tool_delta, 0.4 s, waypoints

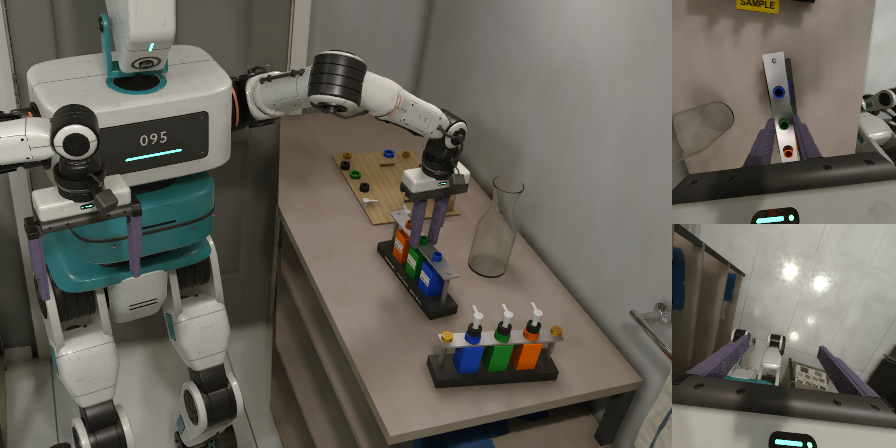R -297 831 955, 0 100 0, -87 0 -49, 128. L 278 975 1321, 0 100 -1, -91 0 -41, 33. Base. Camera 1088, 6 58 81, 100 -10 0

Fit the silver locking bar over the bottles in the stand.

R499501500 L500500513500500500510 B500500500
